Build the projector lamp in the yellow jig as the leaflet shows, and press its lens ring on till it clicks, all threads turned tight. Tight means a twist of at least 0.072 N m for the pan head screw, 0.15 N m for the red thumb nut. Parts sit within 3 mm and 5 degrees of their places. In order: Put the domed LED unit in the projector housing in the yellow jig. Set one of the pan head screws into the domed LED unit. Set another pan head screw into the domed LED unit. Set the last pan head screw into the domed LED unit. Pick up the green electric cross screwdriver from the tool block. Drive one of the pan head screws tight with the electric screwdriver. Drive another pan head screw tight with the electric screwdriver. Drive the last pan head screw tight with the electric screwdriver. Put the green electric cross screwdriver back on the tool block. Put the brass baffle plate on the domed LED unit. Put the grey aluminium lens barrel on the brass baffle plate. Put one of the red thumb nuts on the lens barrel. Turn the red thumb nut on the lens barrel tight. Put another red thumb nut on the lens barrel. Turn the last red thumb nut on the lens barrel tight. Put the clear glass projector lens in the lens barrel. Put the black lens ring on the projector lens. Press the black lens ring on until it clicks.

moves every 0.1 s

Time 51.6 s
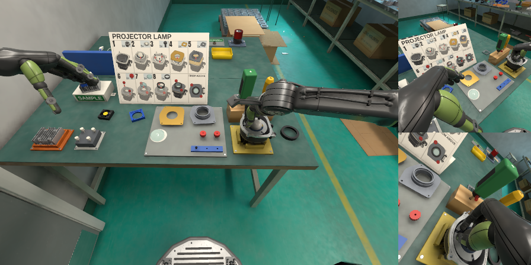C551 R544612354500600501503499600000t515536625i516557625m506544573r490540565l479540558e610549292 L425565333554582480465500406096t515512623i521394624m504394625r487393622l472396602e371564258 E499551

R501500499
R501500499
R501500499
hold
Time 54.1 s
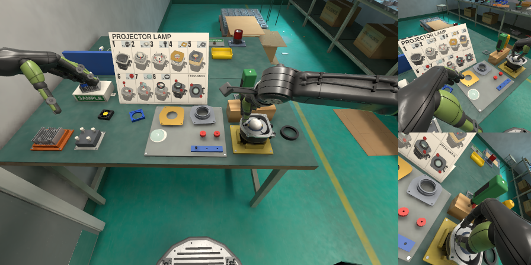C551 R536602352500600501502499600007t515531625i516562626m506544574r490540566l479540559e605544296 L425565334554582480465500406096t515512623i521394624m504394625r487393622l472396602e370564258 E499551

R455508487e466501525
R458517486e464507523
R460522487
R462525488
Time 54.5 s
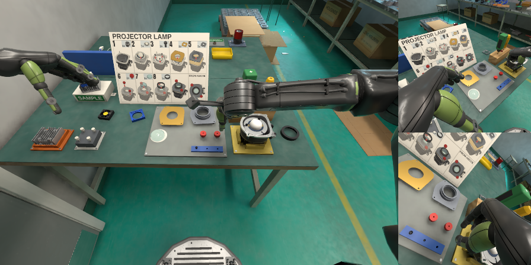C551 R517608347501600501503499600007t515531625i516562626m506544574r490540566l479540559e590546306 L426565333554582480465500406096t515512623i521394624m504394625r487393622l472396602e371564258 E499551

R463527488
R465527488
R469524489
R477520492e475514506
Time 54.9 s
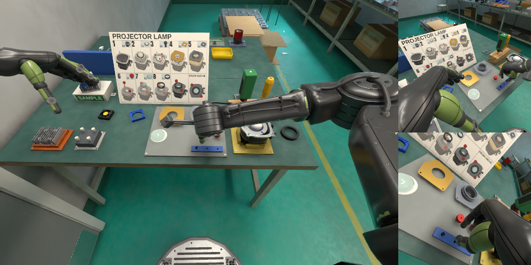C551 R502620342501600501503499600007t515531625i516562626m506544574r490540566l479540559e576554312 L426565333554582480465500406096t515512623i521394624m504394625r487393622l472396602e371564258 E499551

R489516495e485508503
R497511498
hold
R501500499
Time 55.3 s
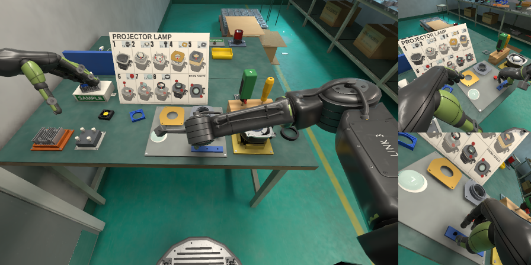C551 R498625341501600501503499600007t515531625i516562626m506544574r490540566l479540559e572557312 L426565333554582480465500406096t515512623i521394624m504394625r487393622l472396602e371564258 E499551

hold
hold
R501505499500500501500
R501511500
R501511500
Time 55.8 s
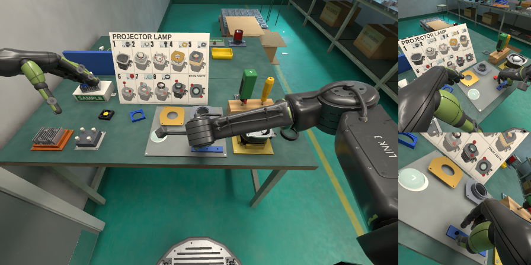C551 R499628342500600501503499600007t515531625i516562626m506544574r490540566l479540559e572559312 L426565333554582480465500406096t515512623i521394624m504394625r487393622l472396602e371564258 E499551

R501509499501500501500
R501507499
R501505499
hold
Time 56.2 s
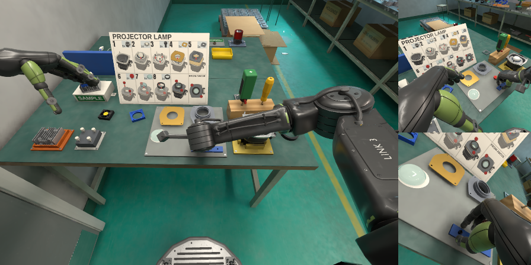C551 R499631342500600502503498600007t515531625i516562626m506544574r490540566l479540559e572562312 L426565333554582480465500406096t515512623i521394624m504394625r487393622l472396602e371564258 E499551

hold
hold
Rt500507499i500495500
hold
Ri500495500
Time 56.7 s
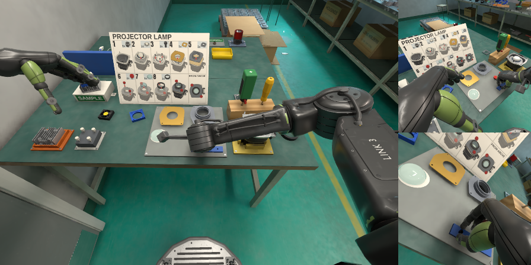C551 R498632342500600502503498600001t515536624i516559626m506544574r490540566l479540559e572562312 L426565333554582480465500406096t515512623i521394624m504394625r487393622l472396602e371564258 E499551

Ri500498499
Rt500501500m500500499r500500499
Rl500500499
hold
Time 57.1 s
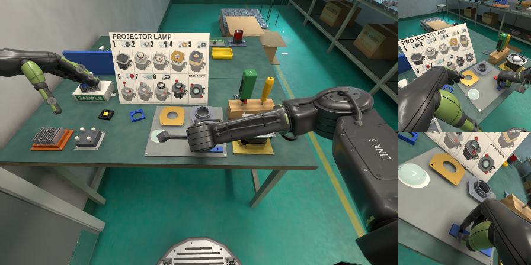C551 R498632342500600502503498600000t515536625i516558625m506544573r490540565l479540559e572562312 L426565333554582480465500406096t515512623i521394624m504394625r487393622l472396602e371564258 E499551

hold
Rt501502499
hold
hold
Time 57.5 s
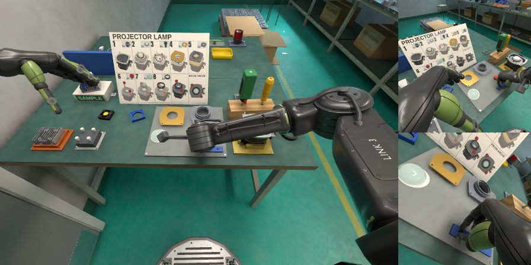C551 R498632342500600502503498600000t515536624i516558625m506544573r490540565l478540558e572562312 L426565333554582480465500406096t515512623i521394624m504394625r487393622l472396602e371564258 E499551

R501492499t500501500
R503484499500502500500
R514477501500507500500e508484500
R527473502500513500500m500500499
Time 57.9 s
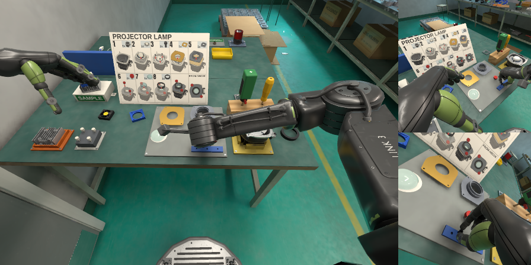C551 R502625342500600502510498600000t515536624i516558625m506544573r490540565l478540558e573558312 L426565333554582480465500406096t515512623i521394624m504394625r487393622l472396602e371564258 E499551

R537471503500518500500
R542471503499521500500
R544470503499522500500
R544470503500522499500e521484492 Le500500500
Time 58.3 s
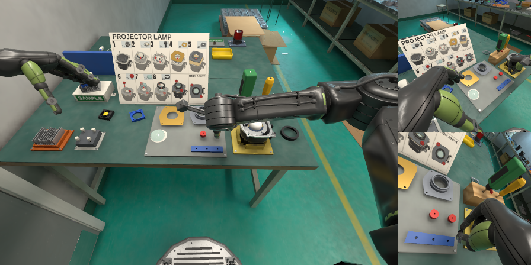C551 R520612343499600501540499592000t515536624i516558625m506544572r490540565l478540558e583553309 L426565333554582480465500406096t515512623i521394624m504394625r487393622l472396602e371564258 E499551

R545473504500523499500e521484491
R546477504500523499500e521489490
R547484504500524500500e521494489
R547490504500524500500e519491489
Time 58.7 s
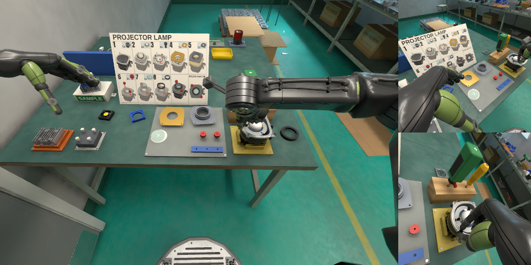C551 R539604345500600501569499573000t515536624i516558625m506544572r490540565l478540558e593548304 L426566333554582480465500406096t515512623i521394624m504394625r487393622l472396602e371564258 E499551

R546495503499523499500e517486489
R543499503499522499500e512487491
R533508502500517499500e510493493
R522514501500511500500e504499497
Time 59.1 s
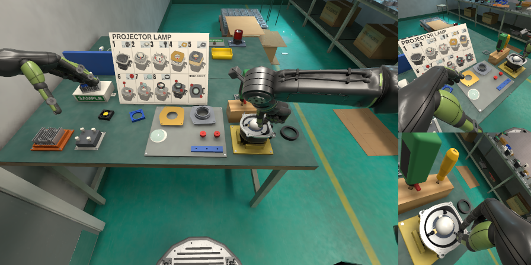C551 R555606346500600500586500550000t515536624i516558625m506544572r490540565l478540558e599543300 L425565333554582480465500406096t515512623i521394624m504394625r487393622l472396602e371564258 E499551

R511516500500505500500
R504514499
R501508499
R500502499
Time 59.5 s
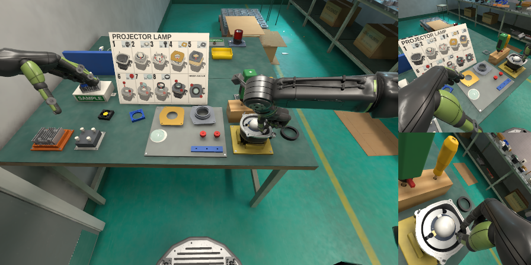C551 R557611346500600500588500548000t515536624i516558625m506544572r490540565l478540558e600545300 L425565333554582480465500406096t515512623i521394624m504394625r487393622l472396602e371564258 E499551

hold
hold
R500500498500500502500
R500501498500500504500
R501503498500500504500
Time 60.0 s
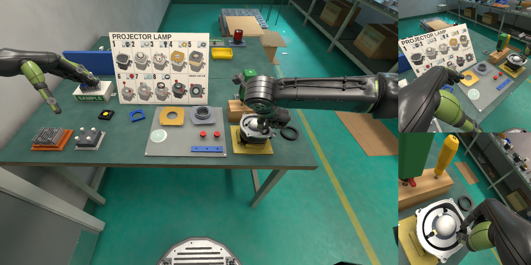C551 R556611346498600500588502548000t515536624i516558625m506544572r490540565l478540558e601545299 L426565333554582480465500406096t515512623i521394624m504394625r487393622l472396602e371564258 E499551

R501503498500500503500
R501502499
hold
hold
